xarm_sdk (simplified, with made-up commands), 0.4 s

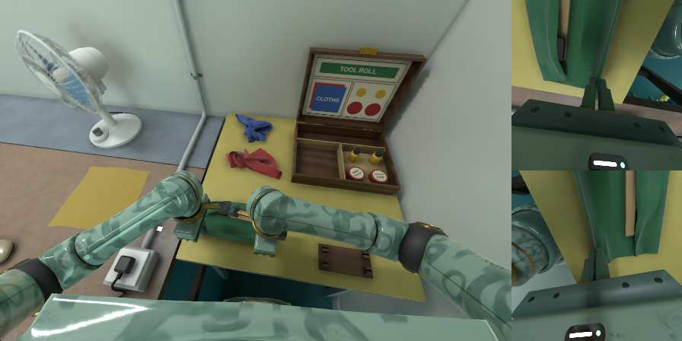R 299 -16 815, 0 0 -100, 99 -10 0, 2. L 321 167 816, -1 0 -100, -99 11 1, 7. Base. Head 3 54. Camera 133 4 1380, 58 3 -81, 5 -100 0
right.set_servo_cartesian([299.4, -15.6, 815.0, 179.7, -0.1, 84.0])
right.set_gripper_position(13)
left.set_servo_cartesian([321.4, 167.1, 816.0, 179.3, -0.1, -96.2])
left.set_gripper_position(51)
base.move(0.0, 0.0, 0.0)
head.move(2.9, 54.4)

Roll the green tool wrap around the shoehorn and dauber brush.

right.set_servo_cartesian([316.1, -17.1, 835.8, 179.6, 0.0, 83.9])
right.set_gripper_position(0)
left.set_servo_cartesian([340.1, 165.1, 836.8, 179.3, -0.1, -96.2])
left.set_gripper_position(53)
base.move(0.0, 0.1, 0.0)
head.move(3.1, 54.4)
